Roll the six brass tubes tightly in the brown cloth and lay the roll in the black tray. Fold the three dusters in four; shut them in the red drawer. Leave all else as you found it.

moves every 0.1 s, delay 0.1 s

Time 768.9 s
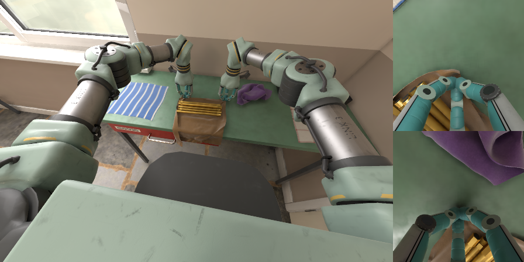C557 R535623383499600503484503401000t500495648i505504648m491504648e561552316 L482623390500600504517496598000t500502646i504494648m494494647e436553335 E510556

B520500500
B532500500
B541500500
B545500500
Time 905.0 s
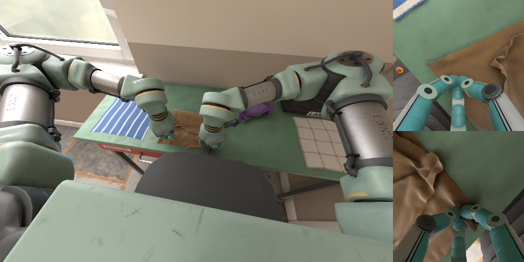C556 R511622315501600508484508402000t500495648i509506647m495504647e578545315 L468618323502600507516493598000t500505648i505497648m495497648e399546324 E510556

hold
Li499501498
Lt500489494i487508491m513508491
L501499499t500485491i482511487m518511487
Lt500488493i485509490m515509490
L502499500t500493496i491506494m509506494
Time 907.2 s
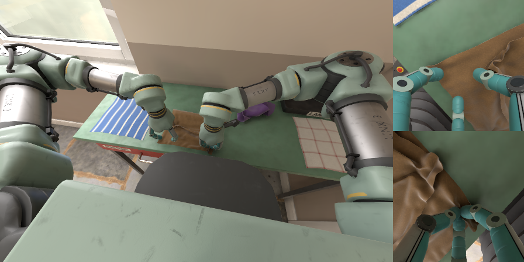C556 R511622315501600508484508402000t500495648i509506647m495504647e578545315 L467618325502600506516494599048t500532646i528484647m472484647e397545323 E510556

L497498502
L498498502500500499500
L499498501
L499498501
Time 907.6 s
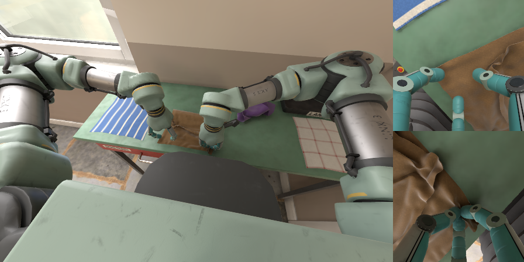C556 R512622315501600508484508402000t500495648i509506647m495504647e578545315 L466618326503600505516494599046t500531646i527485646m472484647e396545322 E510556

hold
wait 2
L501500499
L502502499
L503505498
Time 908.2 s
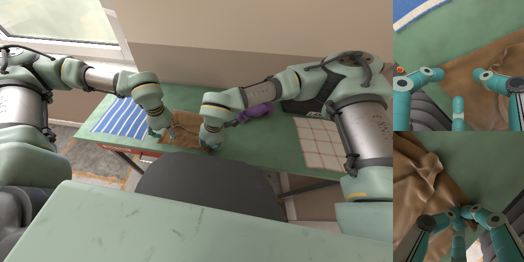C556 R512622315501600508484508402000t500495648i509506647m495504647e578545315 L466618326504600505516494599046t500531646i527485646m472484647e395545321 E510556

L503507498
L504509498
L504509499500500500500
L504508499
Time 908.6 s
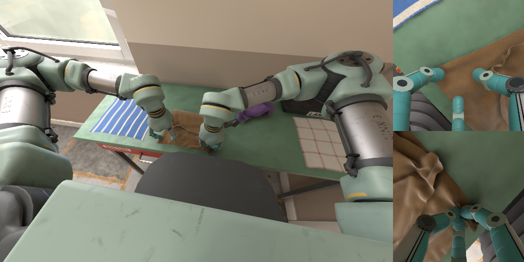C556 R512622315501600508484508402000t500495648i509506647m495504647e578545315 L466620326503600505515494599046t500531646i527485646m472484647e396547322 E510556

L503506499
hold
Li500500501
Lm500501500
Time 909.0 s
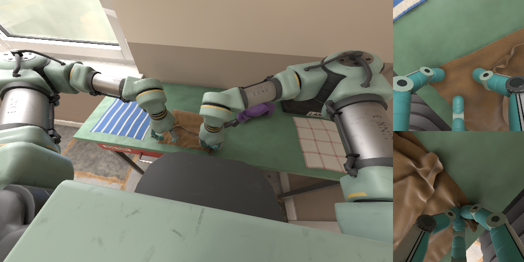C556 R512622315501600508484508402000t500495648i509506647m495504647e578545315 L467622326503600505516495599046t500531646i526485646m473484647e397548323 E510556

Li501499501
hold
Li501498501
L501501499t500495500i497501501m505503500
L501501498
Lt500495500m505503500
L502500497t500495500i497501501m505503500
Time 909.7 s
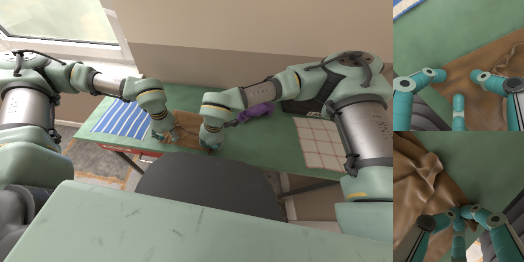C556 R511622315501600508484508402000t500495648i509506647m495504647e578545315 L467622326503600505516495599038t500527646i523487646m476487647e397548323 E510556

L502500497t500495500i497501501m505502500
L502500497t500495500i497501501m505502500
L502501497t500495500i496502500m506502499
Lt500495500i496502500m506503499
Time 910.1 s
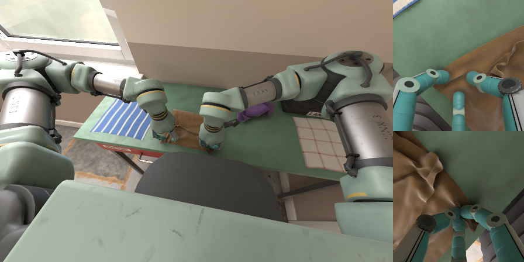C556 R511622315501600508484508402000t500495648i509506647m495504647e578545315 L468622325503600505515495599028t500521646i520489646m480489647e397548323 E510556

L502500497t500495500i496502500
L501500497t500495500i497501501m505502500
L502500497t500495500i497501501m505502500
L502500497t500495500i497501501
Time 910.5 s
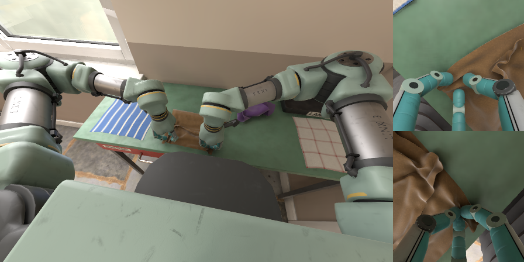C556 R511622315501600508484508402000t500495648i509506647m495504647e578545315 L468622325504600505515495599017t500515646i515492646m484492647e398549324 E510556

L502500497t500495500i496502501m505502500
L501500497t500495500i496502500m505502500
L501500497t500495500i496502500m505502500
L501500497t500495500i496502500m506502499
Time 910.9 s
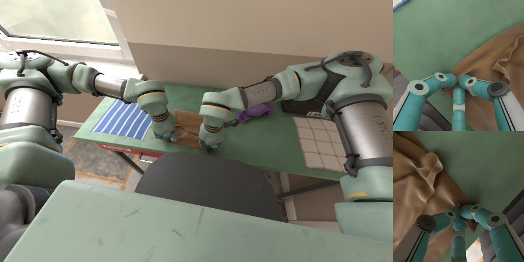C556 R511622315501600508484508402000t500495648i509506647m495504647e578545315 L469622324504600505515494599007t500509647i510494646m488494647e398549324 E510556

L501500497t500495500i496502500m506502499
L501501497t500495500i496502500m506502499
Lt500494499i495503499m506502499
L501501498t500497499i498501499m504501499
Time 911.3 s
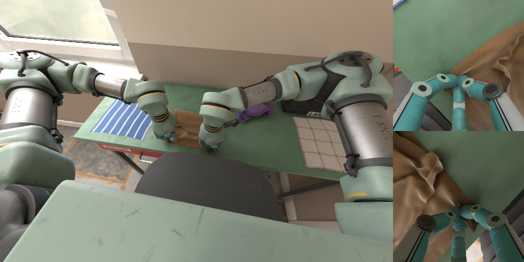C556 R511622315501600508484508402000t500495648i509506647m495504647e578545315 L469622324504600505515494599002t500506648i509495647m490495648e399549324 E510556

Lt500485491i483510489m518509489
Lt500474482i471517476m531517475
Lt500467475i463522464m538521463
Lt500469476i465522465m533519467
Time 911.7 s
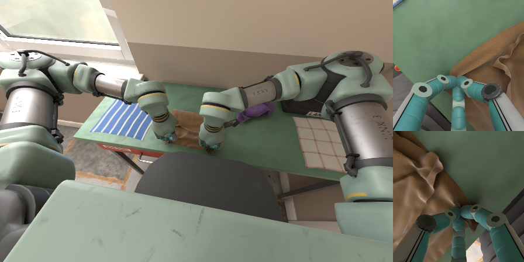C556 R511622315501600507484508402000t500495648i509506647m495504647e578545315 L469622324504600505516494599000t500505647i507494647m495498645e399549324 E510556

L500501498i466521467m532518468
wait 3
R501498499 L500499499
R501496499 L500497499500500501500
R501492500 L501493500
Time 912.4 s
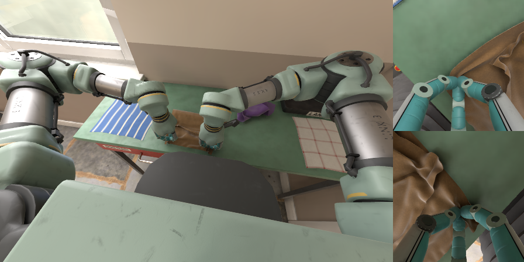C556 R511622315501600508484508402000t500495648i509506647m495504647e578545315 L469622324504600505516494599000t500505647i506495646m495497645e399549324 E510556

R501489501 L502489500501500501500
R501487501 L502486500501500501500
R501487501 L502485500502500502500
R501488500 L502487500
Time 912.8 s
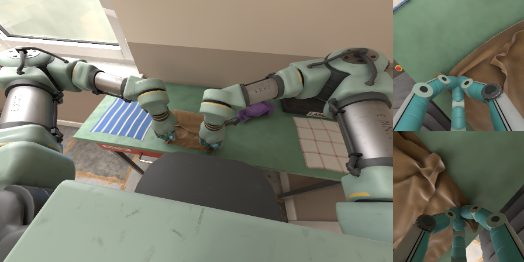C556 R512620315501600508484508402000t500495648i509506647m495504647e579543314 L470620324503600506516494599000t500505647i506495646m496497645e400547324 E510556

R500490501 L502489500
hold
R500496500
hold
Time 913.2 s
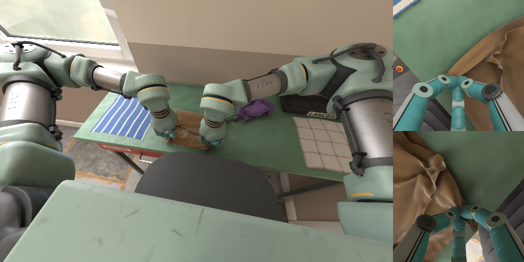C556 R512617316501600508484508402000t500495648i509506647m495504647e579541314 L470616324501600507516493599000t500505647i506495646m496497645e401545325 E510556

hold
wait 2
R502496499 L501496501
R502493500 L501492502
R503488502 L502487504
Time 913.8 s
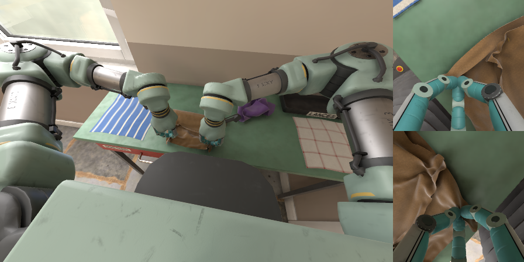C556 R512616316501600508484508402000t500495648i509506647m495504647e579541314 L470616324501600507516493599000t500505647i506495646m496497645e401544325 E510556

R504484504 L503484506
R504482505 L504482507
R504481507 L504482508
R504482508 L504482509
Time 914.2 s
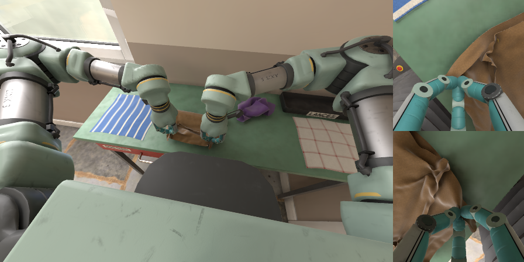C556 R513612317501600508484508402000t500495648i509506647m495504647e580538313 L471611326501600507516493599000t500505647i506495646m496497645e401542325 E510556

R505483510 L504483511
R505484511 L505483512
R505484513 L505484513
R505486513 L505485514
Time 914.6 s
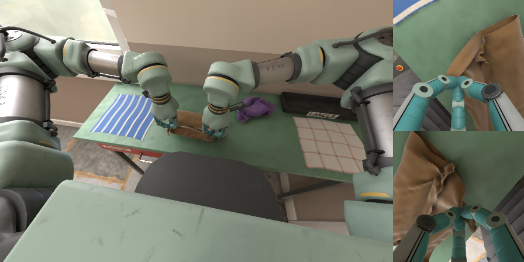C556 R514607321501600508484508402000t500495648i509506647m495504647e582534312 L472606330501600507516493599000t500505647i506495646m496497645e402539325 E510556

R505487514 L504487515
R505488515 L504488515e504489501
R505489516 L504488516e507491502
R506490516 L505489516e506491502
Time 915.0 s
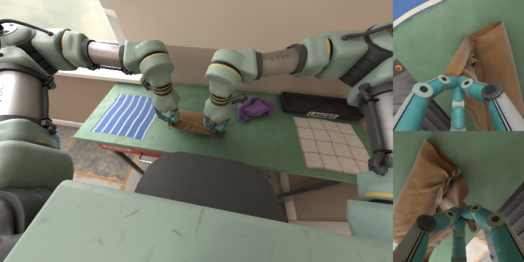C556 R515603326501600507484507402000t500495648i509506647m495504647e583532311 L473603335501600507516493599000t500505647i506495646m496497645e403536325 E510556

R506491517500500500500 L505491517
R506492517 L505493517
R505493517 L505494517
R504495515 L504494515
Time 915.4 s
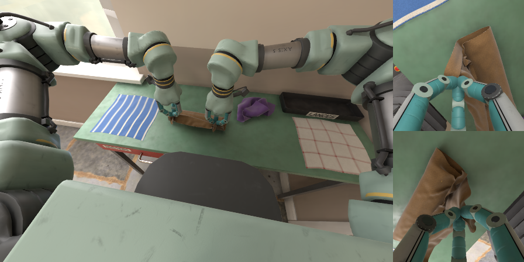C556 R517601331501600507484507401000t500495648i509506647m495504647e583530311 L474601341501600507516493599000t500505647i506495646m496497645e405534325 E510556

R503496511 L504495512
R502497507 L503496507
L502498503
hold
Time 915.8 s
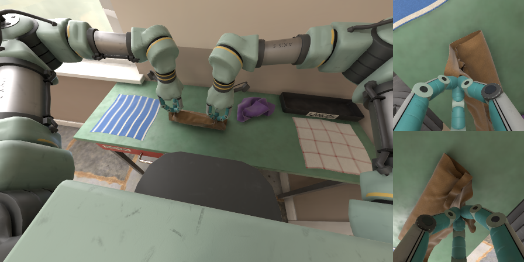C557 R518600335501600507484507401000t500495648i509506647m495504647e583530310 L475600344501600507516493599000t500505647i506495646m496497645e406533326 E510556

hold
hold
hold
hold
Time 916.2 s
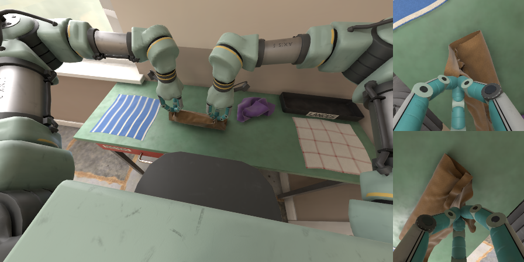C556 R518600335501600507484507401000t500495648i509506647m495504647e583529311 L475600345501600507516493599000t500505647i506495646m496497645e406533326 E510556

hold
hold
hold
hold
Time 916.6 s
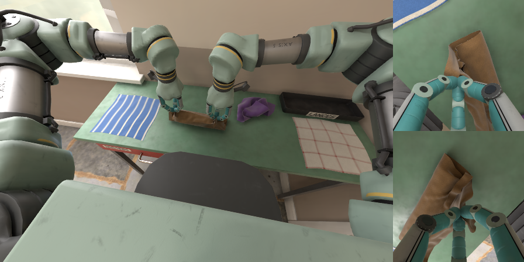C556 R518600335501600507484507401000t500495648i509506647m495504647e583529311 L475600345501600507516493599000t500505647i506495646m496497645e406533326 E510556

hold
hold
hold
R501497499 L500497499
R501496500 L500496500
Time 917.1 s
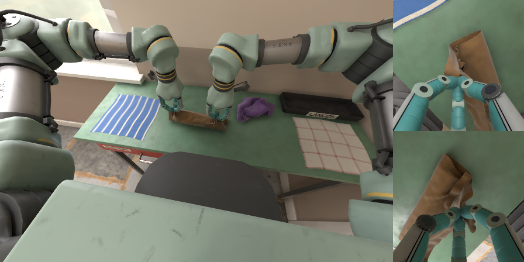C556 R518600335501600507484507401000t500495648i509506647m495504647e583529311 L475600345501600507516493599000t500505647i506495646m496497645e406533326 E510556

R501494500 L500494500
R501492501 L501492501
R501491501 L501491501
R502491502 L501490501
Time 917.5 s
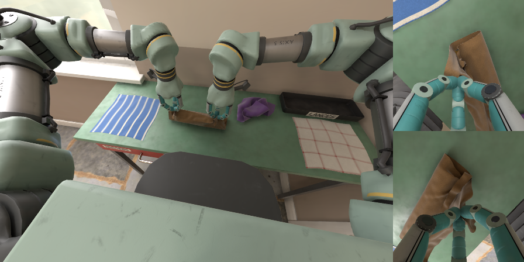C556 R518599336501600507484507402000t500495648i509506647m495504647e583529310 L475598345501600507516493599000t500505647i506495646m496497645e406532326 E510556

R502491502 L501491501
R502491502 L501490502
R501490502 L501491502
R501490501 L500490502
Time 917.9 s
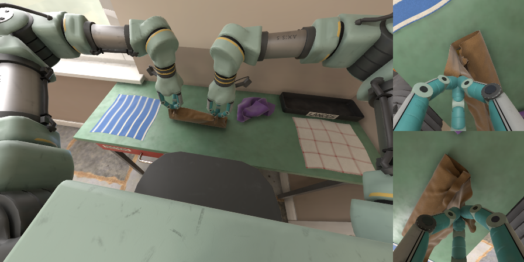C556 R518596337501600507484507401000t500495648i509506647m495504647e583527310 L475596346501600507516493599000t500505647i506495646m496497645e406531326 E510556

R501492501 L500492501
R501493500 L500493500
hold
hold
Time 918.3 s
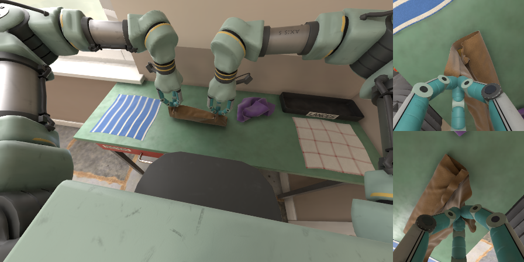C556 R518594337501600507484507402000t500495648i509506647m495504647e583526310 L475594347501600507516493599000t500505647i506495646m496497645e407530325 E510556

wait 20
L501498499
R501498499 L501497499
R501497500 L501496500
R501495501 L501495500
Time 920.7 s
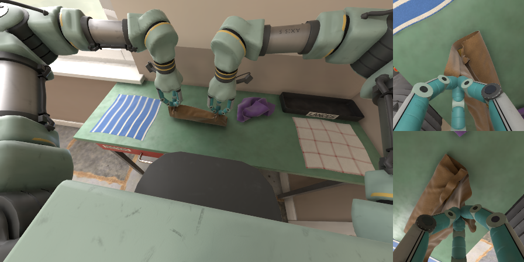C557 R518594337501600507484507401000t500495648i509506647m495504647e583525309 L475593347501600507516493599000t500505647i506495646m496497645e407529325 E510556

R501493501 L501493501
R501492502 L501492501
R501491502 L501492501
R501492502 L501492501
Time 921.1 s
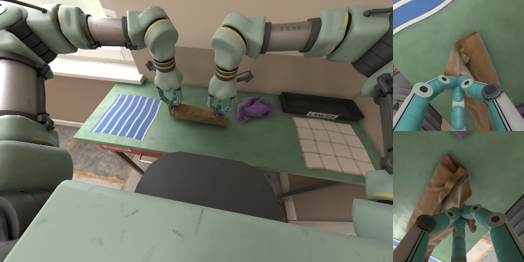C557 R518592338501600507484507401000t500495648i509506647m495504647e583525309 L475592347501600507516493599000t500505647i506495646m496497645e407528325 E510556

R501492502 L501492501
R501492501 L501492501
R501492501 L501492500
R501493501 L501493500
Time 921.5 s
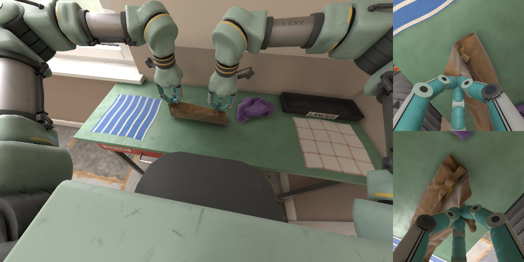C557 R519590339501600507484507402000t500495648i509506647m495504647e583523309 L475590348501600507516493599000t500505647i506495646m496497645e407527325 E510556

R501494501
L500496499
L500497499
hold
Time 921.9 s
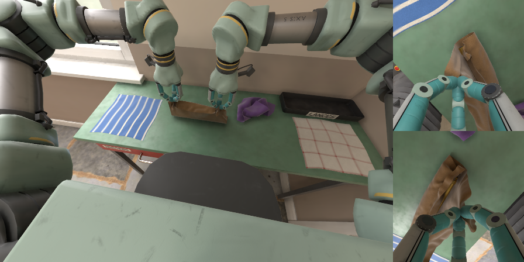C556 R519589340501600507484507401000t500495648i509506647m495504647e583522309 L476589348501600507516493599000t500505647i506495646m496497645e407527325 E510556

hold
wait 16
R501498502 L501498502
R502498505499500500500 L501498505
R503499511 L502498511499500500500
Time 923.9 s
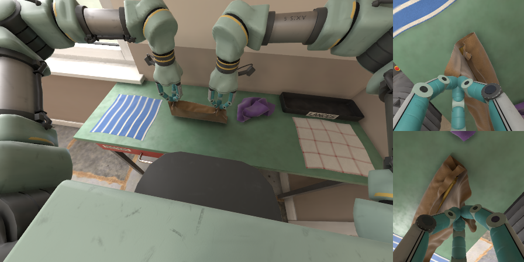C557 R519589340501600507484507401000t500495648i509506647m495504647e583522309 L475588349501600507516493599000t500505647i506495646m496497645e407526325 E510556

R504499515 L502498515
R504500518498500500500 L503499518498500501500
R504501519 L503501519498500501500
R504502519498500501500 L504502519498500501500
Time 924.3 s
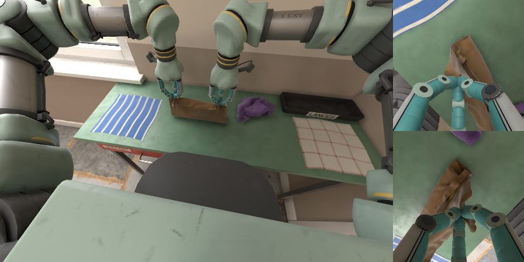C556 R520589345501600505484506401000t500495648i509506647m495504647e582523309 L476588353501600505516495599000t500505647i506495646m496497645e409526326 E510556

R504503519498500501500 L504503519498500500500
R504503520498500501500 L504503519498500500500
R504504520498500500500 L504504519498500500500
R504504519498500500500 L503504519498500501500
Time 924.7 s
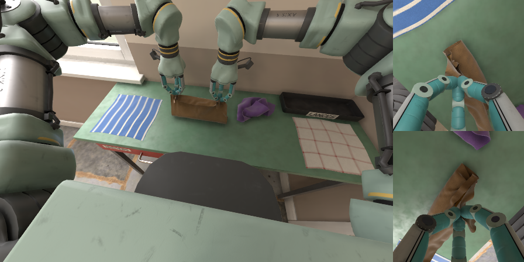C557 R521590351500600503484503401000t500495648i509506647m495504647e579524310 L477590360501600502516498599000t500505647i506495646m496497645e413527327 E510556

R504505518498500500500 L504505518498500501500
R504507518498500501500 L503507518498500501500
R503509517498500501500 L504508517498500500500
R503510516498500501500 L503510516498500500500
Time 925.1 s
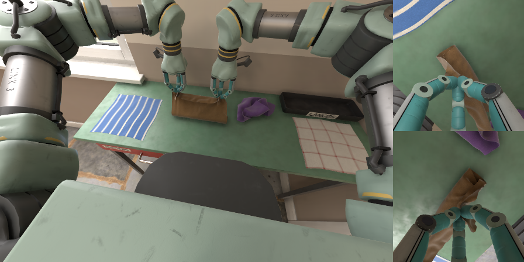C557 R522592357500600500484500401000t500495648i509506647m495504647e576526312 L478592366500600500516500599000t500505647i506495646m496497645e417528329 E510556

R503511516498500500500 L503511515498500500500
R503511515498500500500 L503512515498500501500
R503513514497500500500 L503512514498500501500
R503514513 L503513513498500501500
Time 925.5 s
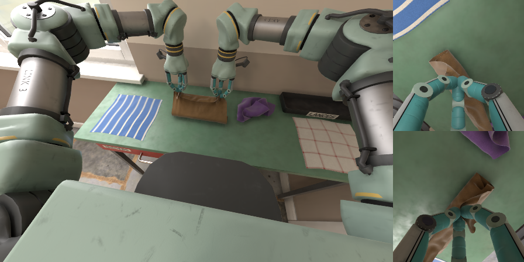C557 R522596363500600497484497401000t500495648i509506647m495504647e572529314 L479596371500600497516503599000t500505647i506495646m496497645e421531331 E510556

R503515512498500501500 L503514512498500500500
R503516511498500501500 L502515511498500500500
R503516509498500501500 L502517509498500500500
R502517508498500500500 L502518507
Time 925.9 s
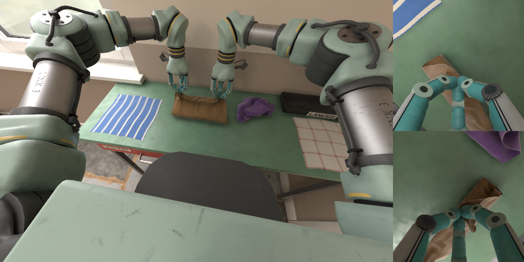C557 R523601367499600494484494401000t500495648i509506647m495504647e569534315 L479601375499600494516506599000t500505647i506495646m496497645e426534333 E510556

R501518507498500500500 L502518506498500500500
R501519505 L501518505
R501519503499500500500 L501518503498500501500
R501519501499500500500 L501519501
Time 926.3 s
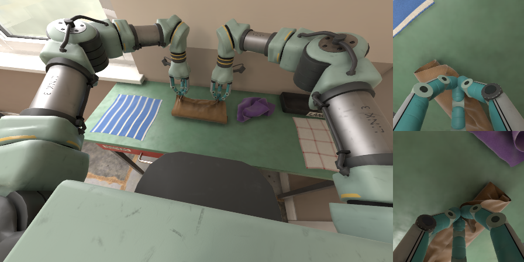C557 R523607369499600492484492402000t500495648i509506647m495504647e565538316 L480607377499600492516508598000t500505647i506495646m496497645e429538334 E510556

R501519500499500500500 L501519499499500501500
R501519497 L500519498499500500500
R500519495499500501500 L500518496499500500500
R500518493499500501500 L499518493499500500500
